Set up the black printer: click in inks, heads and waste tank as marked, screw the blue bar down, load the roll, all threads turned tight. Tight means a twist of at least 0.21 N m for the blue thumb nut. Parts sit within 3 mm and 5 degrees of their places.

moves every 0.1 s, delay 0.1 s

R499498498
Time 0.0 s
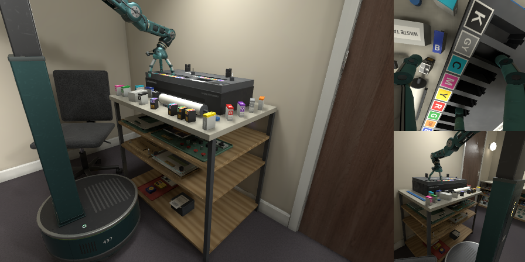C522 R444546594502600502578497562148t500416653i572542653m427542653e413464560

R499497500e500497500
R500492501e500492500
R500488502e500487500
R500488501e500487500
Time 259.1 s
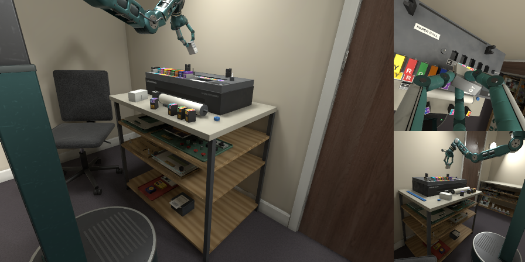C522 R479501585542589518567483427023t500481652i517510652m483510652e443481511

R500499499i478492488m521493489 B547504568
Ri478492488m522493489 B543503563
Ri478492488m522493489 B538503554
Ri478492488m522493489 B532502546
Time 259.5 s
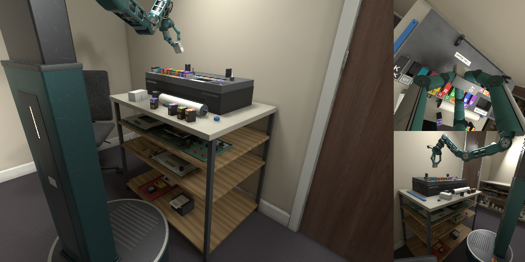C522 R460501610539589524578483439023t500481652i517510652m483510652e436481533

Ri478492488m522493489 B525502537
R501498498i478492488m522493489 B519502526
Ri478492488m522493489 B512501517
R502498498i478492488m522493489 B505501507
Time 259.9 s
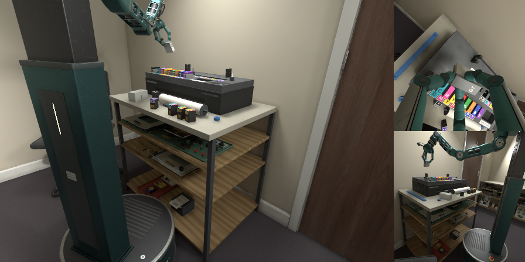C522 R447501624536589528584483448023t500481652i517510652m483510652e431481543

Ri477492488m522493489
Ri477492488m522493489
Ri477492488m522493489
R500500500500501500500i477492488m522493489
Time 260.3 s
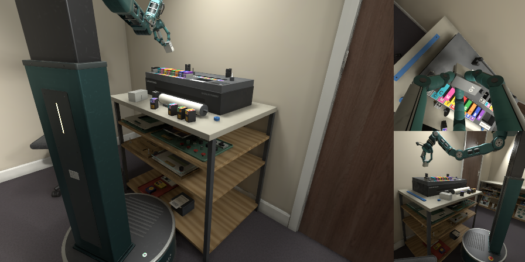C522 R447500624536589528584483448023t500481652i517510652m483510652e432481543

Rt500513494i477493488m522493489
Ri477493488m522493489
Ri477493488m522493489
Ri477493488m522493489
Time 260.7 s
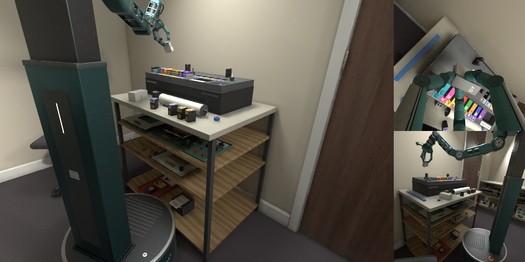C522 R446501625536589528583483448023t500481652i517510652m483510652e431481543

Ri477493488m522493489
Ri477493488m522493489
R500501501499497498500i477493488m522493489 B500500500
R500503501497491495500i477493488m522493489
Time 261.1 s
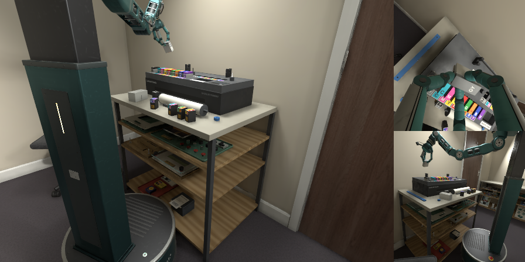C522 R446500624536589528584483448023t500481652i517510652m483510652e431480543

R500505502495484491500i477493488m522493489
R500507503493477489500i477493488m522493489
R499509504492473487500i477493488m522493489
R499510504492471487500i477493488m522493489
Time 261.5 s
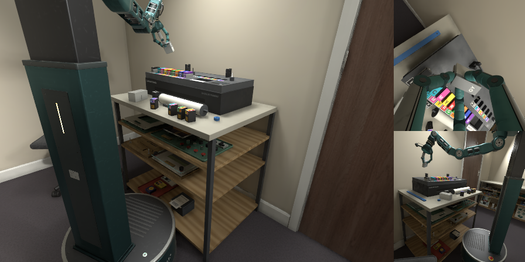C522 R447503626540587531591468473023t500481652i517510652m483510652e430476545

R500510504492470487500i477493488m522493489
R501510503492469487500i477493488m522493489
R500510503492468487500i477493488m522493489
R500510503493468487500i477493488m522493489
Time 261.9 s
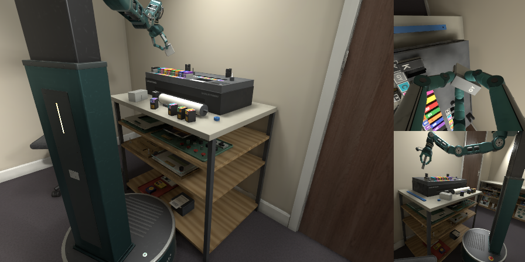C522 R447508628540583539583449523023t500481652i517510652m483510652e429471547

R501509503493468487500i477493488m522493489
R501509503493468488500i477493488m522493489
R500508503493468488500i477493488m522493489
R500508502494468488500i477493488m522493489
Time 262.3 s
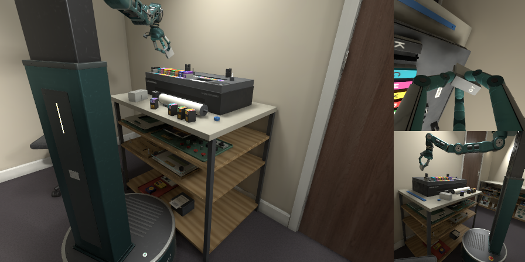C522 R447512629535581547558442557023t500481652i517510652m483510652e429467548

R500507501494468488500i477493488m522493489
R500507500493468488500i477493488m522493489
R500506499493468488500i477493488m522493489
R500504498492469488500i477493488m522493489
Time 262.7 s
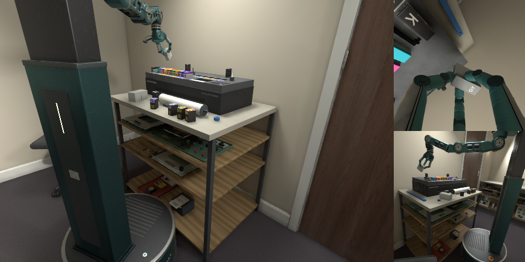C522 R447515629524581554510443582023t500481652i517510652m483510652e427467548

R499504496491469489500i477493488m522493489
R499501496491468490500i477493488m522493489
R499502494490468490500i477493488m522493489
R499501493490468490500i477493488m522493489
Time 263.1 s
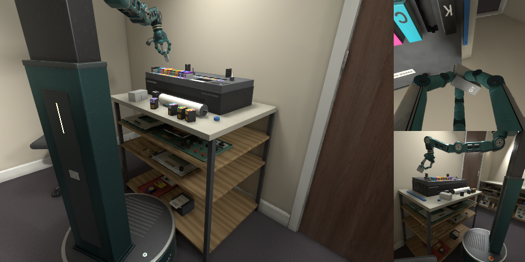C522 R446516628514585551470454584023t500481652i517510652m483510652e426467548

R498501492490468491500i477493488m522493489
R498500492490468491500i477493488m522493489
R497500492491468491500i477493488m522493489
R497499492491468492500i477493488m522493489
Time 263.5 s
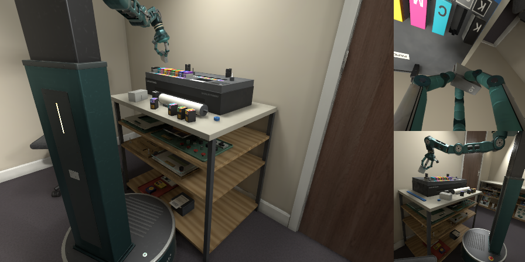C522 R445517624502591541426474562023t500481652i517510652m483510652e425472547

R497500491491467492500i477493488m522493489
R498499491492467493500i477493488m522493489
R497500491493467493500i477493488m522493489
R498499491494466493500t500512494i477493488m522493489
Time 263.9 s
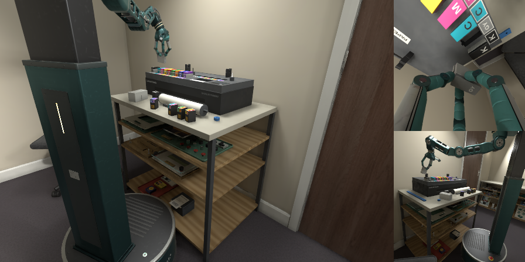C522 R444517621496595530405487529023t500481652i517510652m483510652e424479545

R497500490494466493500i477493488m522493489
R497501490494466493500i477493488m522493489
R496501491495467493500i477493488m522493489
R496502491496467492500i477493488m522493489
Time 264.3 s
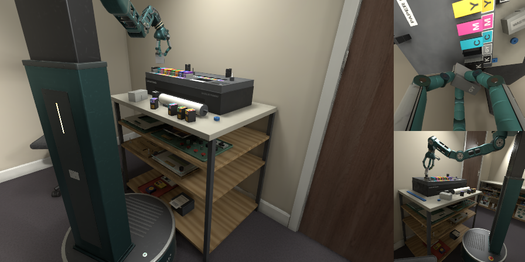C522 R442517616494598518403498475023t500481652i517510652m483510652e424487542

R496502491497469492500i476493487m523493488
R496503492498471493500i476493487m523493488
R497507494499476494500i476493487m523493488
R498515495499482495500i476493487m523493488
